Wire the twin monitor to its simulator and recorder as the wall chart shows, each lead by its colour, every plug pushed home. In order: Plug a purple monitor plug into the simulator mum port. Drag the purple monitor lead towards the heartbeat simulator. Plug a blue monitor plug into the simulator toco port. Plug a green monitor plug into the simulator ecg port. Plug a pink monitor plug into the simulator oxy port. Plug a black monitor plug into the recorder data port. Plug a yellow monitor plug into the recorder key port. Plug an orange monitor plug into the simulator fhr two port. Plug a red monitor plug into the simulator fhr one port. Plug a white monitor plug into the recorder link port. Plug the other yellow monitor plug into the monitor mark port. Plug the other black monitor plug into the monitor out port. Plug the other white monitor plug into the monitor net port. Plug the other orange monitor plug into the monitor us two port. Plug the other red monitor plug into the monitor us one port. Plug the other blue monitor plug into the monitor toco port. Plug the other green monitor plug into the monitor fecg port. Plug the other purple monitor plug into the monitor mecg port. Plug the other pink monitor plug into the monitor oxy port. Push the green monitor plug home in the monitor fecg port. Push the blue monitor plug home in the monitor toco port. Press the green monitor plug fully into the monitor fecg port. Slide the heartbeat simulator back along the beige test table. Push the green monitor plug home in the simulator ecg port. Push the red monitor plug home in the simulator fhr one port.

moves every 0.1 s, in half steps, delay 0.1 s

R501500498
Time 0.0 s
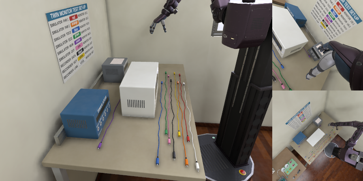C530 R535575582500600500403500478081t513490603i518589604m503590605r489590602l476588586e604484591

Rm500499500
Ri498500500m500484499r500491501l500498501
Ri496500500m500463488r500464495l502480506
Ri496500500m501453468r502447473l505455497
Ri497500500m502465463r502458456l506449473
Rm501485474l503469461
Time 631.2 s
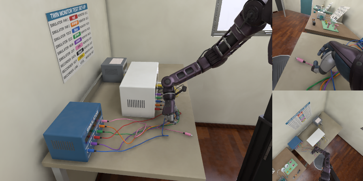C530 R544653431539590480453500412011t515522590i515556591m506536562r492534555l483532550e593584468

R530526482
R546540476
R551546473
R545548475
R533548482500498500500
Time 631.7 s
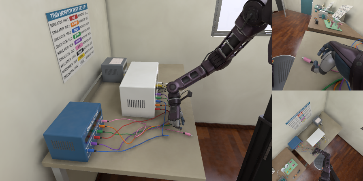C530 R553661426539590479453500412011t515522590i515556591m506536562r492534555l483532550e600587464

R516542492
R505534496
R500518497
R500506497
R501502498502500501500
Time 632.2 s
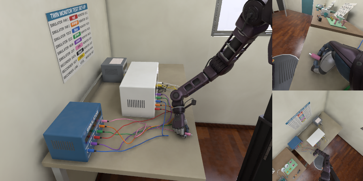C530 R556669424539590479454500411011t515522590i515556591m506536562r492534555l483532550e598590460

Rt499500501
hold
Rt499505501i500496501
hold
Ri500496500
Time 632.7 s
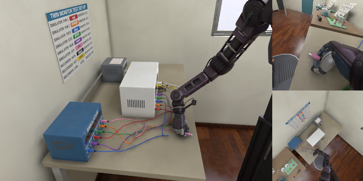C530 R556669424539590480454500411008t515524590i515554591m506536562r492534555l483532550e599590460

Ri500495500
hold
Rt499502500i500495500
Rt500502498i501497498
Rt500510495i502490494m500500498r500500498l500500498
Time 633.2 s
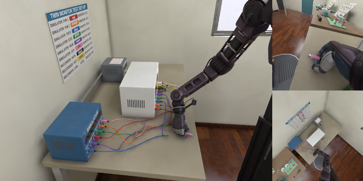C530 R556669424539590480454500411003t515527591i515549592m506536562r492534555l483532550e599590460

Rt502517490i504485489m500500497
Rt502518490i504484489r500500497
R501496498t502519490i504483490m500500497l501500498
R502480497t501516492i503485492r500500498
R510466497503504500500t501515493i503486493m500500497r500500498l501500498
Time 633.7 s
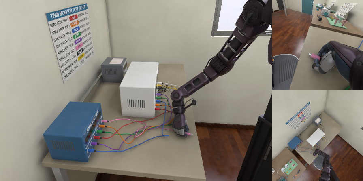C530 R556669424539590480454500411001t515529589i516548591m506536559r492534552l483532547e600589461

R531468490507510497500t501510495i502490495m500500497r500500498l500500498
R553476484511514495500t501509496i502491495r500500498l500500498
R564484479513518492500t501511494i502489493m500500497r499500498l500500498
R567488479515518493500t502513493i502487491r499500498l500501498
R567492479515518493500t503515492i502485490m500501498r500501498
